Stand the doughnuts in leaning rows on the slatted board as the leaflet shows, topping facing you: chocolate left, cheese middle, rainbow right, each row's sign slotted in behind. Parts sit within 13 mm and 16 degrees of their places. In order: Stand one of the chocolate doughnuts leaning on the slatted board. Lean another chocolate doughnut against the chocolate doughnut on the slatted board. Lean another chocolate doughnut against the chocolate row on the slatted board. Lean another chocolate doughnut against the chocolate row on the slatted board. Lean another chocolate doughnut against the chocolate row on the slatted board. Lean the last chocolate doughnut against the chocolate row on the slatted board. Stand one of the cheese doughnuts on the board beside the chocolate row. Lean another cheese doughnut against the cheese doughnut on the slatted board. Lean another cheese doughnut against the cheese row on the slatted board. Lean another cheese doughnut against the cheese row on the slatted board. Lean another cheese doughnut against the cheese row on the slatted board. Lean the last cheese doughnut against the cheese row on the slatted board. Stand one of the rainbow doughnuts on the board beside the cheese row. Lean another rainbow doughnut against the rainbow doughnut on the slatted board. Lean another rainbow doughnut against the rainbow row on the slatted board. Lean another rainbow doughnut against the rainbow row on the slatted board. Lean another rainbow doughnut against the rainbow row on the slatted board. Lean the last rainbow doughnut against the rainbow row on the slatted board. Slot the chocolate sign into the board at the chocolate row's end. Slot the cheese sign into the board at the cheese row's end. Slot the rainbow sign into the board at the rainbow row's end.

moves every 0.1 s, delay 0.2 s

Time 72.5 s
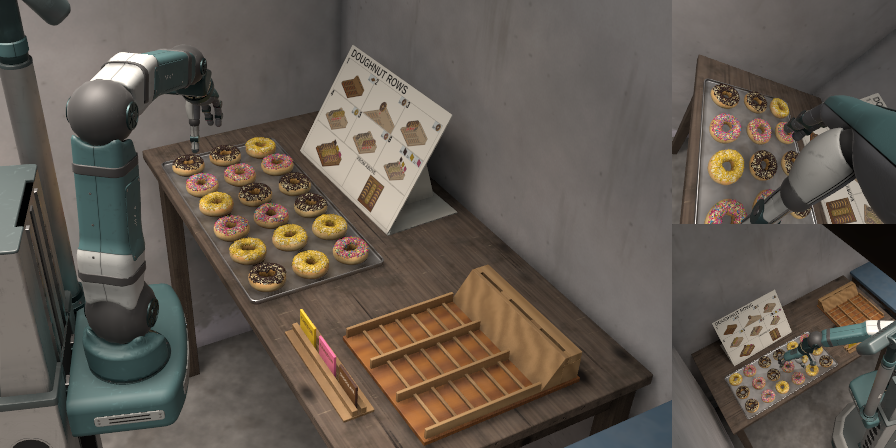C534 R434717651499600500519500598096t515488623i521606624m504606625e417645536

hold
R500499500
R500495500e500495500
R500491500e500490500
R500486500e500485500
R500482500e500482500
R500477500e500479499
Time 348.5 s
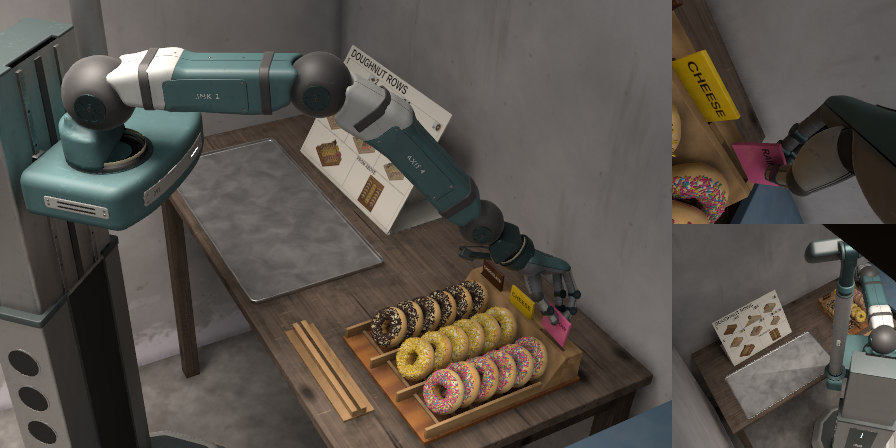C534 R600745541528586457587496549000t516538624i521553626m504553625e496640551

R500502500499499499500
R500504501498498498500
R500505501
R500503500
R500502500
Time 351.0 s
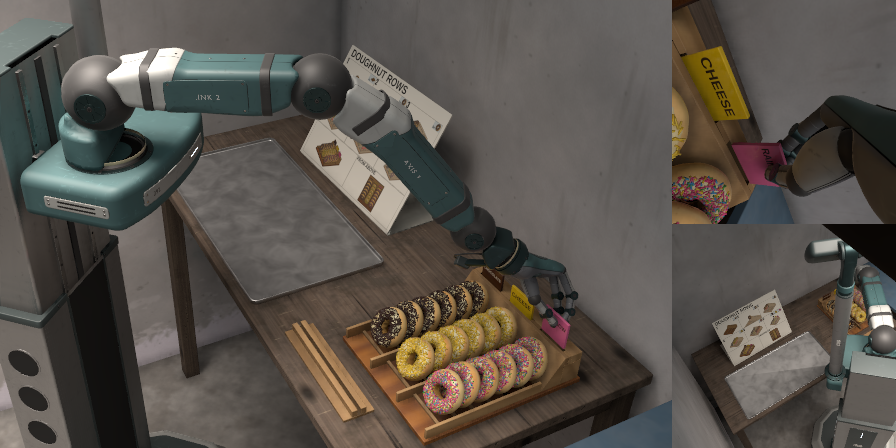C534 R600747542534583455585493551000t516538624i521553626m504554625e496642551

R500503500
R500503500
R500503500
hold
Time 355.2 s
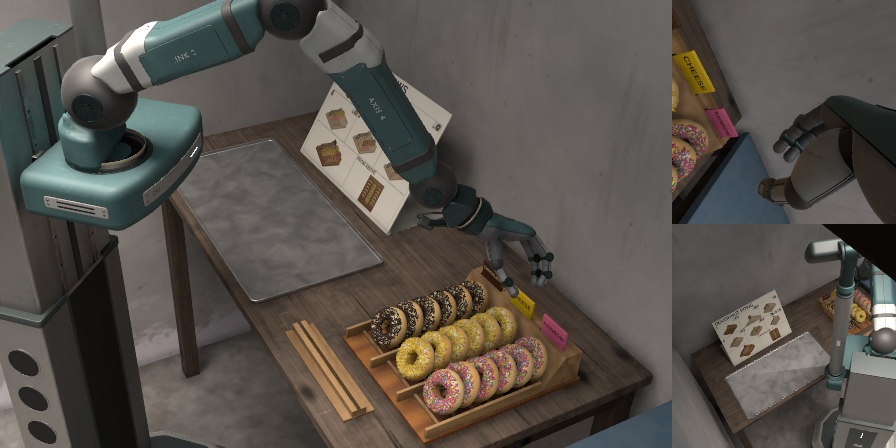C534 R580720532532582453588493546032t515523624i521570626m504570626e485607547

hold
hold
hold
hold
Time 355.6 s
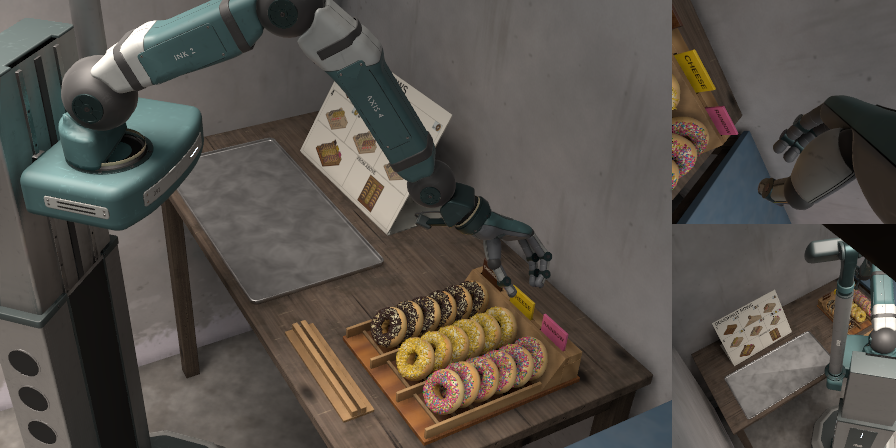C534 R579720531531582452588493546032t515523624i521570626m504570626e485607547

hold
hold
hold
hold
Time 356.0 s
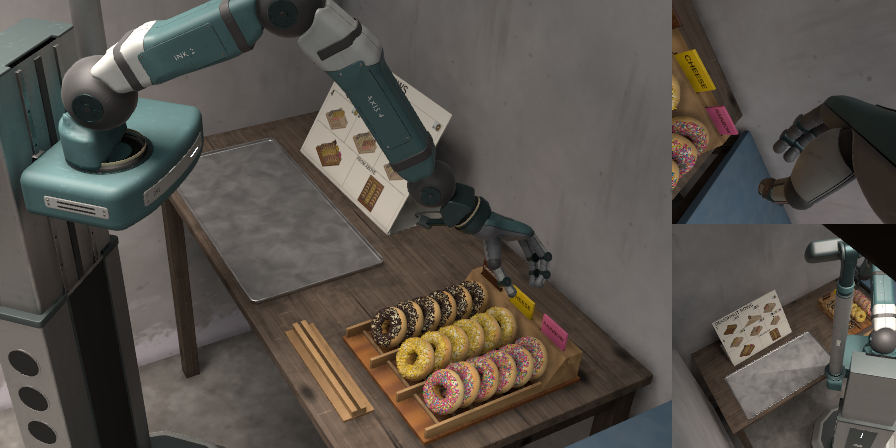C534 R579720531531582452588493546032t515523624i521570626m504570626e485607547

done
